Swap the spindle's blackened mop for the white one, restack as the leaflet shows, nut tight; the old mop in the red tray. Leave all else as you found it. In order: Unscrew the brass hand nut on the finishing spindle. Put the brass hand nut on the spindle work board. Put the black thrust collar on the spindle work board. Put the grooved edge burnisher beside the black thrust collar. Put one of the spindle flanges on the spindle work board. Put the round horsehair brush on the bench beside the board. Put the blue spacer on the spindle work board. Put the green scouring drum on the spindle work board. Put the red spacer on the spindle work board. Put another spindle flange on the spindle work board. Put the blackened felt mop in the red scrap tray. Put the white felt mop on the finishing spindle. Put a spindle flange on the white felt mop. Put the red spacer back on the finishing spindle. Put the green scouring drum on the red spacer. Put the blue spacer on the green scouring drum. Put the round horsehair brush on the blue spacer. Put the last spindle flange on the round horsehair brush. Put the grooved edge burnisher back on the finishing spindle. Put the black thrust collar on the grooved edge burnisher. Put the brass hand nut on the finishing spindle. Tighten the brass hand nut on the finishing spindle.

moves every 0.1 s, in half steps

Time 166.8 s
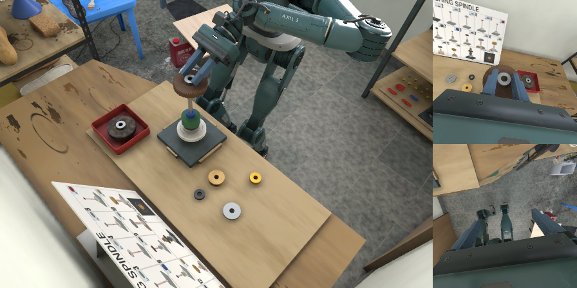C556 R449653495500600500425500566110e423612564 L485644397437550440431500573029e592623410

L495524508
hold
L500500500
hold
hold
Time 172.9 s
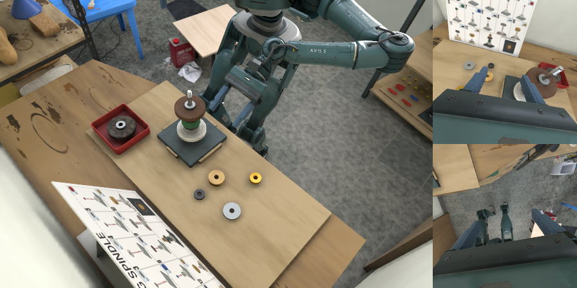C556 R449653495500600500425500566110e423612564 L508667385441550437427500568071e615636416

L519560418500492500500e506512503
L515566419498492500500e494510497
L513566419498492500500
L513566419500494500500
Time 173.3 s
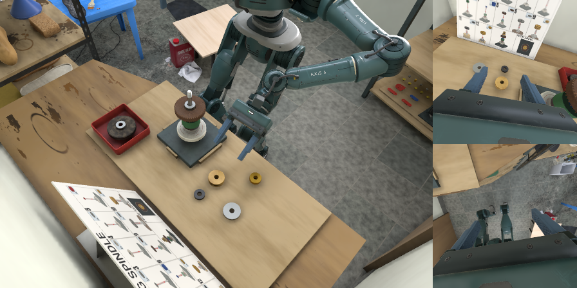C556 R449653495500600500425500566110e423612564 L512682365445550433423500563071e615639415

L513564421500494500500
L513566421500492500500
L512566423500492500500
L513566421500492500500
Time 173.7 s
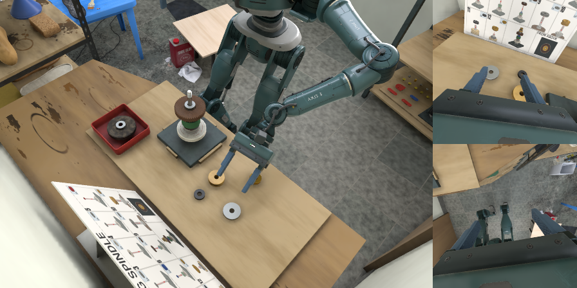C556 R449653495500600500425500566110e423612564 L515696348449550430419500559071e610643413

L512556431500494500500
L508544447500496500500
L504526466500496500500
L502510486
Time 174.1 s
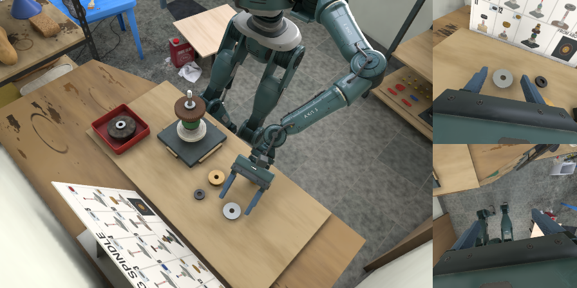C556 R449653495500600500425500566110e423612564 L516705338451550429418500557071e604647412

hold
L500500500
hold
L498506498500500500488
L495514493
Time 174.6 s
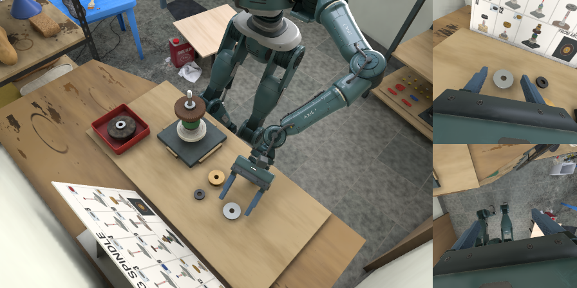C556 R449653495500600500425500566110e423612564 L516705338451550429418500557069e603648412

L491520491
L491522489
L495516491
hold
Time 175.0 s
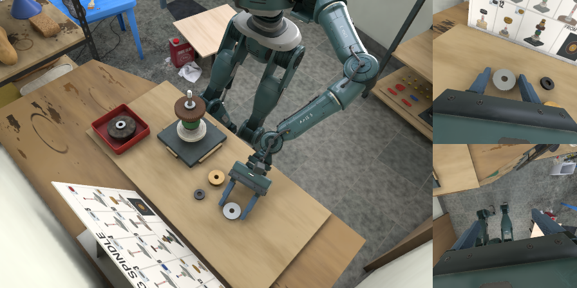C556 R449653495500600500425500566110e423612564 L515709336451550429418500557059e600650411

hold
L500500500500500500480
hold
hold
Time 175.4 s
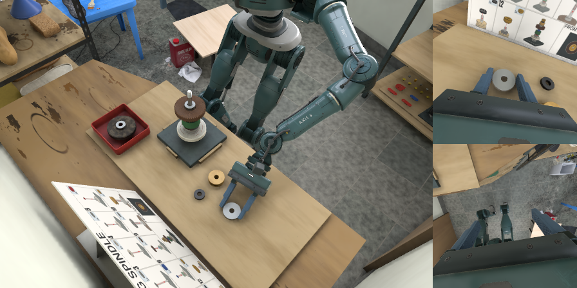C556 R449653495500600500425500566110e423612564 L514709336451550429418500557049e600650411

hold
L500496500
L500478504
L495454511
